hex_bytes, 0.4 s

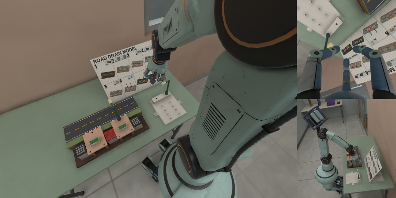R 33 468 454, -8 95 29, -70 -26 66, 38, tips 0 -27 146, 23 14 147, -23 13 147. Base. Camera 704, 0 84 55, 100 0 0

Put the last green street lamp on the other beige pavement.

6966C788EA469A95D0BBE800800800800800800800800800800800800
